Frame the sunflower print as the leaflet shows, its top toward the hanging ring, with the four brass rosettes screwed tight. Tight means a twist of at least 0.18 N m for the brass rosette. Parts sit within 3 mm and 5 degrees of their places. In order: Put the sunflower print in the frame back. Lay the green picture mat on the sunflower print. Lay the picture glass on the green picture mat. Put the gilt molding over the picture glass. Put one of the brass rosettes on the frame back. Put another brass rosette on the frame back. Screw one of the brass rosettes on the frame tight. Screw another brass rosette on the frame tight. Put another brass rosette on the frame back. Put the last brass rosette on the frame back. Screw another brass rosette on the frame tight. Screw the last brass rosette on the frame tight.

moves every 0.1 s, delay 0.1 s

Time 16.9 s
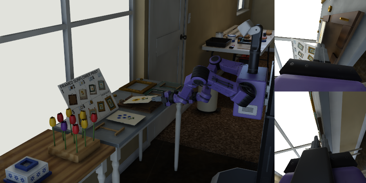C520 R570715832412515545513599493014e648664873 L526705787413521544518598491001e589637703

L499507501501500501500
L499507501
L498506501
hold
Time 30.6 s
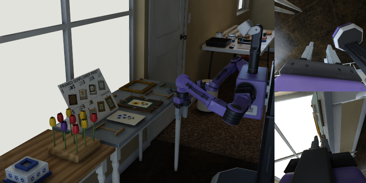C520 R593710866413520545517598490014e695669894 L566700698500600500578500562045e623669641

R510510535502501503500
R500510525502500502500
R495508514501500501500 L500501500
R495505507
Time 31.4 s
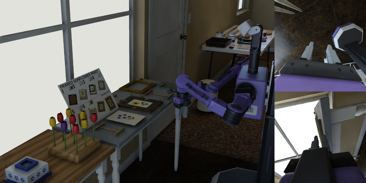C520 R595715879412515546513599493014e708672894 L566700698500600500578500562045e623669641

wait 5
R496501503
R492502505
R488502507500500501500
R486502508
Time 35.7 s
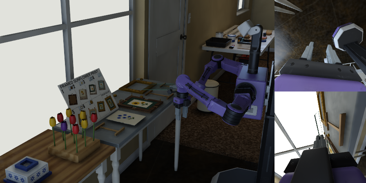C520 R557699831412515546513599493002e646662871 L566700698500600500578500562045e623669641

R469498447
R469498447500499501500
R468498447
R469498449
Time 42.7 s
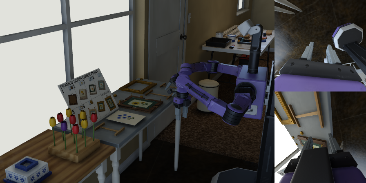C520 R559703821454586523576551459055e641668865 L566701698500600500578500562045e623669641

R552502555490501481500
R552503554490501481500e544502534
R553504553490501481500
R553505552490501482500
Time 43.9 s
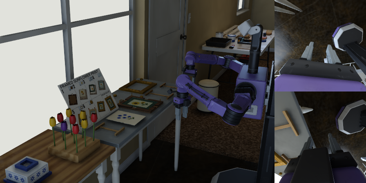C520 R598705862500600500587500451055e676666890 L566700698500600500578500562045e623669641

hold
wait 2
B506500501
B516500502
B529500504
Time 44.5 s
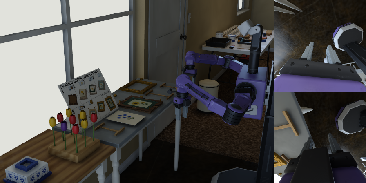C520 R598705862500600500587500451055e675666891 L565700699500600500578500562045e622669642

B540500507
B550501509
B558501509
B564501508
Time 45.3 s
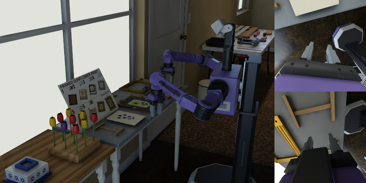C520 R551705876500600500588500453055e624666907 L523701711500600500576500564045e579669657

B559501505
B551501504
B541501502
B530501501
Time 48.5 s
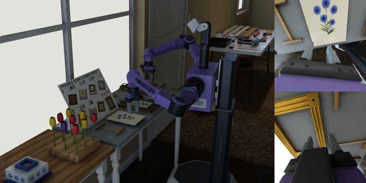C520 R521705883500600500589500455055e600631905 L496700719500600500575500566045e556669664

R500513500
R499523499
R498528499
R499528499
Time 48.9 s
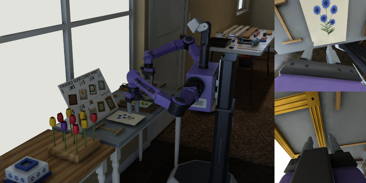C520 R521712883500600500589500455055e598633906 L496700719500600500575500566045e556669664

R500523500
R500517500
R500512500
R500506500
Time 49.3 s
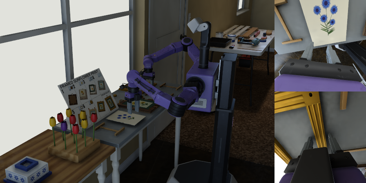C520 R520719883500600500589500455055e596636906 L496700719500600500575500566045e556669664

hold
hold
R500500500500500500460
R500501500500500500460
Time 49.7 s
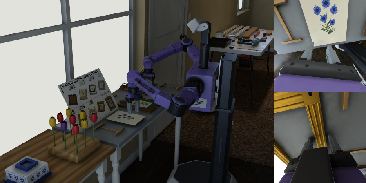C520 R520719883500600500589500455034e596636907 L496700718500600500575500566045e556669664

R500501500500500500466
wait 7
R500498500
R500494500
R499487498500499500500
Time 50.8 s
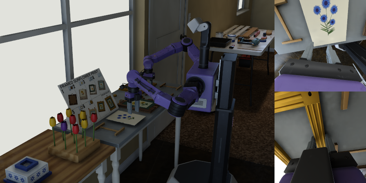C520 R521719883500600500589500455034e596636907 L496700718500600500575500566045e556669664

R499480495501498501500
R499474489501494501500
R499471484500490501500
R497474477500484500500
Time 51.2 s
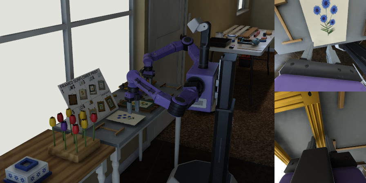C520 R520713881500600500590500457034e597634906 L496700719500600500575500566045e556669664

R496480471500480500500
R496487466500476500500
R496491463500474501500
R497494463500472501500
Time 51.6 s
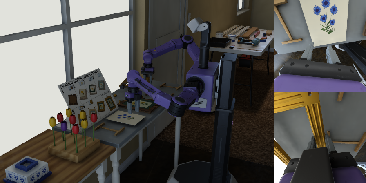C520 R519705871501600500598499480034e595630902 L496700719500600500575500566045e556669664

R496495462500472501500
R496496462500472500500
R496497462500472500500
R496498462499472501500
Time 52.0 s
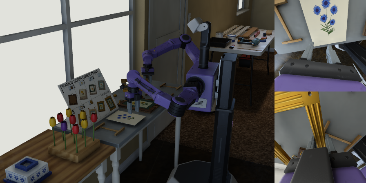C520 R518703856501600501598499521034e587627896 L496700719500600500575500566045e556669664

R496499462499472501500
R496501461499472501500e483497482
R496502461500471501500
R496503460500471501500
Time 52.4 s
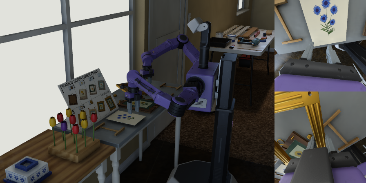C520 R517703843501600500586499551034e583627891 L496700719500600500575500566045e556669664

R496503461499472500500
R496504462499474500500
R496504464499477501500
R497506468499482501500
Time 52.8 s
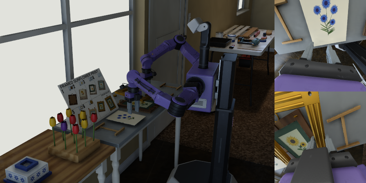C520 R516704827501600501559499581034e574627881 L496700718500600500575500566045e556669664

R498505473499487501500
R498505482
R499504489500497501500
hold
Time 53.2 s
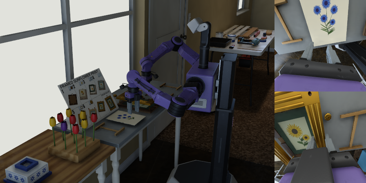C520 R515706818500600500546499589034e571628877 L496701718500600500575500566045e556669664

R500501498
R500500499499500500500
hold
hold
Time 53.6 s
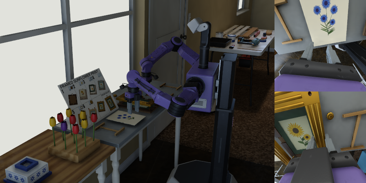C520 R515707817500600501545499589034e570629876 L496700718500600500575500566045e556669664

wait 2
R500501501
R500503501
R500505501
R501506501
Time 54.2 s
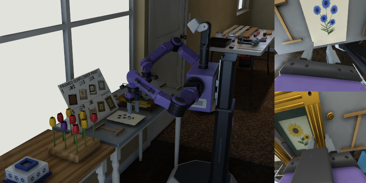C520 R515707817500600500545500589034e570629876 L496700718500600500575500566045e556669664

R501507501
R500507500
R500506500
R500506499
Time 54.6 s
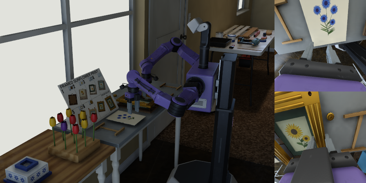C520 R515710818500600501545499589034e569630877 L496700718500600500575500566045e556669664

R500506500
R500507500
R500507500
R500507500499500500500
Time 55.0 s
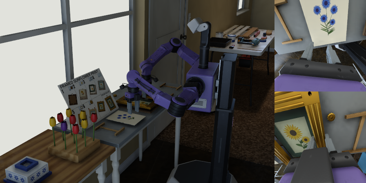C520 R515712817500600500545500589034e568631877 L496700718500600500575500566045e556669664

R500506500
R500505500
R500504500
R501504500
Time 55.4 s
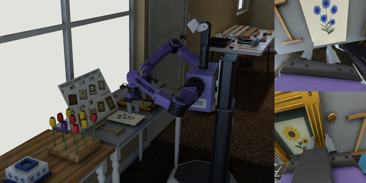C520 R515714817500600500545500589034e568632877 L496701718500600500575500566045e556669664

R501504500
hold
R500501500
hold
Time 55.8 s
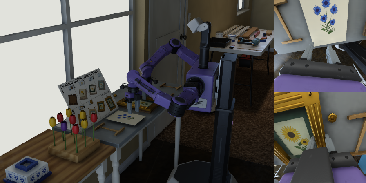C520 R515715817500600500545500589034e567633877 L496700718500600500575500566045e556669664

hold
R501501500
R503501499
R506501499
R509501499
R511501498
R511501498
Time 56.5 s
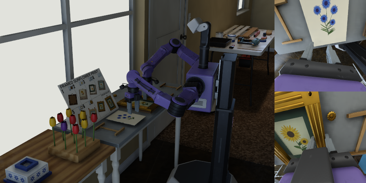C520 R517715817500600500546500589034e568632878 L496701718500600500575500566045e556669664

R509501498
R506502499500499499514
R504502499
hold
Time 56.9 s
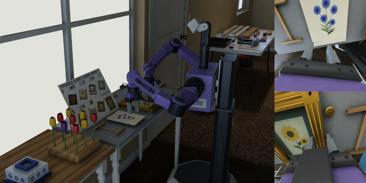C520 R520716817500600500546500589048e569632879 L496701718500600500575500566045e556669664

hold
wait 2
L497500505
L494500512501499501500
L488501525502497502500e490464508
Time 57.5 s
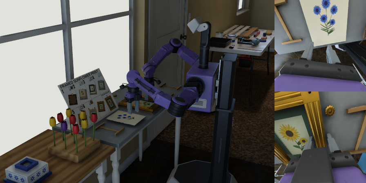C520 R520716817501600500545500589048e569632878 L496700719500600500575500566045e555668664

L482501538503496503500e483457515
L476502551504496503500e473452526
L472502559505497504500
L471503564505497504500
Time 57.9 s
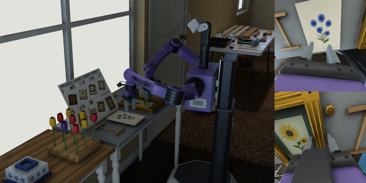C520 R520716817500600500545500589048e569632878 L488701733497600502572501569045e546648673

L473503566505497504500
R500500500 L478503567505497504500
L484502568505497504500
L492502569505496504500
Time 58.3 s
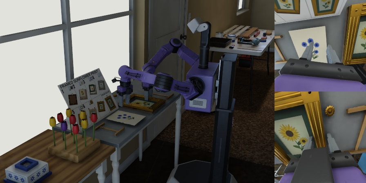C520 R520716817500600500545500589048e569632878 L479701754493600506570501572045e536640685

L498502570505496504500
L501502570504496504500
L498502569504497504500
L490502566504497504500
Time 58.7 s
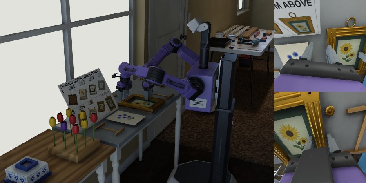C520 R520716817500600500545500589048e569632878 L477702782488599510566501575045e524636707

L479502563505497504500
L467502558504497504500
L458502554504496504500
L453503549504496505500
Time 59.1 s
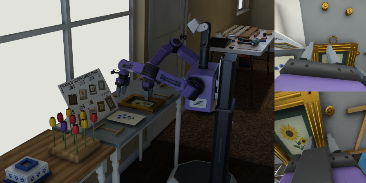C520 R520716817500600500545500589048e569632878 L470703802484598513563500577045e520637722

L452505544504496505500
L457509534504497505500
L463514524504497505500
L471517514503497505500
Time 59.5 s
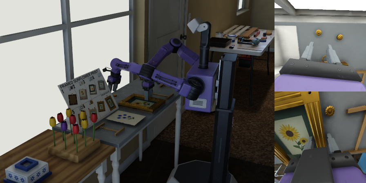C520 R520716817500600500545500589048e569632878 L453704818479596516560500580045e517645743

L477518507503496505500
L484515502
L490511500502498503500
L495506500
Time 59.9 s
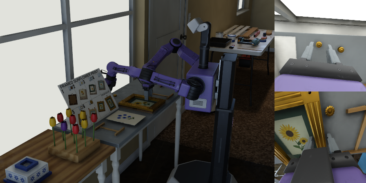C520 R520716817500600500545500589048e569632878 L443711821473595518556500583045e517653751

hold
L499501500
hold
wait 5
L500505500
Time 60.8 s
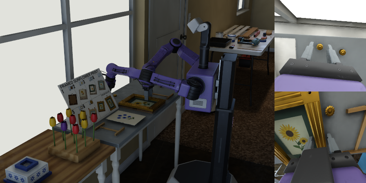C520 R520716817501600500545500589048e569632878 L442712821472594519556500583045e516654751

L501510500
L501515500500499500500
L501516500
L500514500
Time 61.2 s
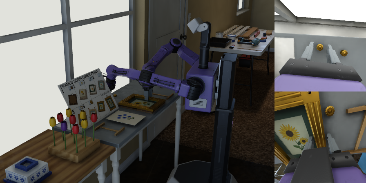C520 R520716817501600500545500589048e569632878 L443715821472594519555500583045e516655750

L501510500
L500506500
hold
hold
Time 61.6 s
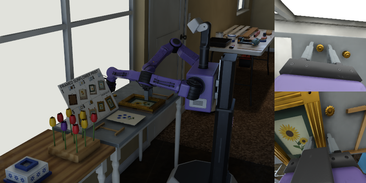C520 R520716817501600500545500589048e569632878 L443719821471594519555500584045e516657750

L500500500501500500468
hold
hold
hold
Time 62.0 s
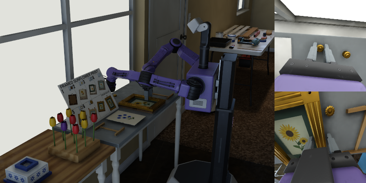C520 R520716817501600500545500589048e569632878 L443719821472594519555499584025e516657750

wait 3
L500497500
L501492500
L502484499500501500500
L505477497
L510470493500502500500
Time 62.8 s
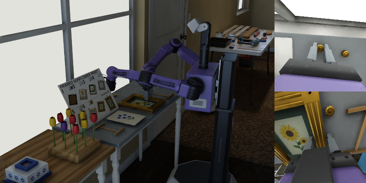C520 R520716817501600500545500589048e569632878 L443716821471594519555500583025e516655749

L517466489500503500500
L526469481500503500500
L534475473500503500500
L540485463500503499500
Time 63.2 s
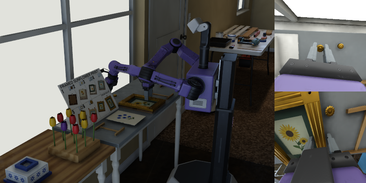C520 R520716817501600500545500589048e569632878 L448705818471594520558500582025e516646741

L543493457500504499500
L542500455
L537503457499503499500
L528504464499503499500
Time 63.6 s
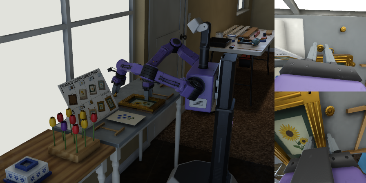C520 R520716817501600500545500589048e569632879 L465701802472593522561500579025e521638714

L520505473499504499500
L512505482
L507504489500502499500
L503502495
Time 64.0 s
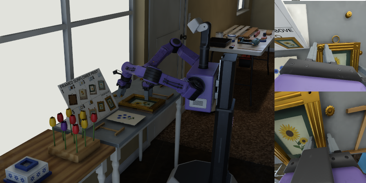C520 R520716817501600500545500589048e569632879 L472702793473594523564500577025e524638706

L502501498
hold
hold
hold
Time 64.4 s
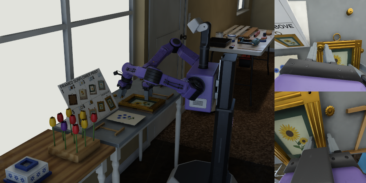C520 R520716817501600500545500589048e569632878 L473702792474594523565499576025e524639704

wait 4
L500500501
hold
hold
hold
R500497500
R500493501
R500485505e507490501
R500479511500500500497
